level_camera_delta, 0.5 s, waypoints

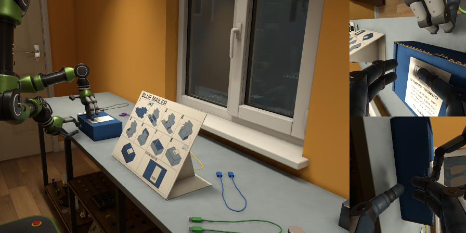R -460 487 1439, 64 34 69, 29 -94 20, 11, tips 0 -14 145, 12 14 146, -12 14 146. L -387 430 1478, 43 66 -62, -38 75 54, 31, tips 0 24 145, 12 -24 147, -12 -24 147. Base. Camera 533, 1 28 96, 100 -2 0

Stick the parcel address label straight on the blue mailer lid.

R500500500500500500501t500500500i500500500m500500500 L501477500500500500502t500502501i500500500m500500500 B500500500
